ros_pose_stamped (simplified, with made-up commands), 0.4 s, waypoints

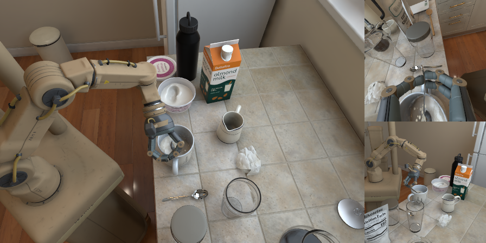R 322 257 129, 67 -42 -62, -66 -71 -25, 0, tips 0 -7 108, 10 4 109, -10 4 109. Camera 488 89 680, -33 44 -84, 79 61 1
pose: {position: {x: 0.3216, y: 0.2569, z: 0.1293}, orientation: {x: 0.814, y: -0.380, z: 0.435, w: 0.052}}
gripper: {position: 0.0000}
thumb: {thumb_x: 0.0000, thumb_y: -0.0070, thumb_z: 0.1083}
index: {index_x: 0.0097, index_y: 0.0043, index_z: 0.1091}
middle: {middle_x: -0.0097, middle_y: 0.0043, middle_z: 0.1088}

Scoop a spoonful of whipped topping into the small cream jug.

pose: {position: {x: 0.3207, y: 0.2551, z: 0.1325}, orientation: {x: 0.814, y: -0.380, z: 0.435, w: 0.053}}
thumb: {thumb_x: 0.0000, thumb_y: 0.0090, thumb_z: 0.0934}
index: {index_x: 0.0097, index_y: -0.0067, index_z: 0.1025}
middle: {middle_x: -0.0097, middle_y: -0.0098, middle_z: 0.0980}
